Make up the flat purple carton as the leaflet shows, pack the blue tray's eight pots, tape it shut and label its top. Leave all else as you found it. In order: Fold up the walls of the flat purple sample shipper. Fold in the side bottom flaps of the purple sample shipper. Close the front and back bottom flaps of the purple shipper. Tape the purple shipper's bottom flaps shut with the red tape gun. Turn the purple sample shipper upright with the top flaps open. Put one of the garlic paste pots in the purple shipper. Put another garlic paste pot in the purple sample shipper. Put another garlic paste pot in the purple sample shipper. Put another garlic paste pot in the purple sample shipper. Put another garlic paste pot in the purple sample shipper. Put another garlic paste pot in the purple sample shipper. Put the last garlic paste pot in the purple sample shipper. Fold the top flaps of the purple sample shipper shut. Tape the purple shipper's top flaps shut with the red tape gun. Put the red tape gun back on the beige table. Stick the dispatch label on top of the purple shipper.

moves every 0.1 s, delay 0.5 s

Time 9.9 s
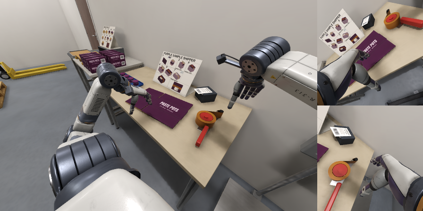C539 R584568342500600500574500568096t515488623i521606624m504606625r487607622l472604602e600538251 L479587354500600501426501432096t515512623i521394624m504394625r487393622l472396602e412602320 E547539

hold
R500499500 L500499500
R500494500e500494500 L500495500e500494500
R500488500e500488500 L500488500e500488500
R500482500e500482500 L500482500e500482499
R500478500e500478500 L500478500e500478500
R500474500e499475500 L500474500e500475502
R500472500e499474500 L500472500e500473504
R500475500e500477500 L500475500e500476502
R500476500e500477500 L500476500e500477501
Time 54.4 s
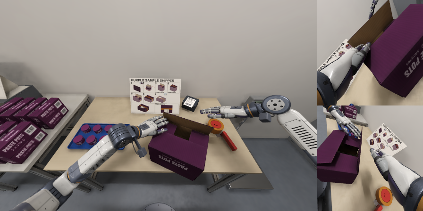C543 R576610328475596486432493573030t555604575i527643597m504654602r483642601l460623585e633591247 L495626327521596520431530434030t558397575i527357597m504347603r480354594l460376585e404624263 E500543

R498505480484534516500t499500500 L490485489461495487500
R494505486481532514500t501500500 L494489490461495488500
R492506491476530513500t498501500 L498493492461494488500
R491506496472527512500t499501500 L505497497465488494500
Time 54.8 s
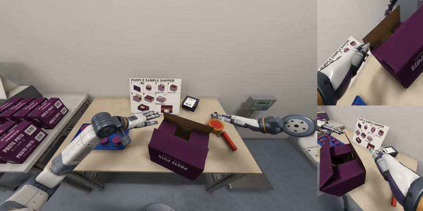C543 R578609317447584487475499597030t557603575i527643597m504654602r483642601l460623585e631597225 L483616328525596509433524430030t556397575i527357597m504346602r482355597l460376584e396617266 E500543

R490507498470526512500t501500500 L511500501469480504500
R488508501470526511500 L516504506471476513500
R485509502470526512500t499500500 L520508510471474515500
R484509504471526512500t497501500 L523511513472474515500
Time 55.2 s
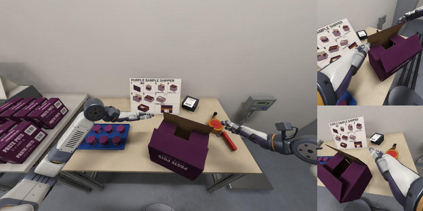C543 R576610309427568501521521595030t557603575i527643597m504654602r483642601l460623585e622605209 L480610322542583463441495420030t555396575i527357597m504346602r482355598l460376584e396614271 E500543

R484509506470526511500t496502500 L524512514472474515500e524492529
R483509506470526511500t499501500 L525511514472474516500e519483532
R483509506471526511500e505494532 L524511514472474515500e514477532
R482509505471527512500e499504529 L524511514472473515500e515474531
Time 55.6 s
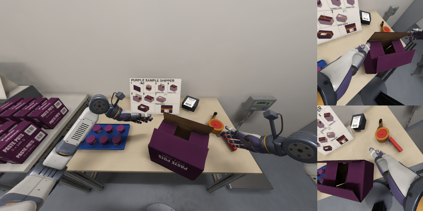C543 R572612307417556505545560565030t558603574i527643597m504654602r483642601l460623585e627600215 L484609321554561442462457418030t555396575i527357597m504346602r482355598l460376584e400613277 E500543

R483508505471526512500t497501500e494510527 L524511514472473515500e519476529
R487506504477520509500t496501500 L524510513473474515500e523480526
R494503502489509504500t498501500 L522510512475477514500e523482522
R498501500t502499500 L516507509481483510500e516484516
